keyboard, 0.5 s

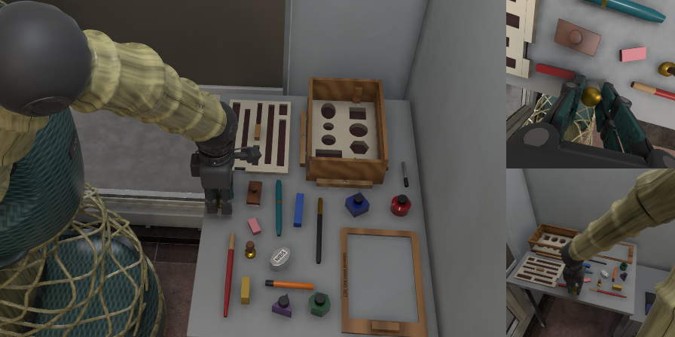R -81 1036 738, 0 100 0, -5 0 -100, 27. Camera 1074, -1 78 62, 100 1 0

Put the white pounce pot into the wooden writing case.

> d2 r60 w2 x27
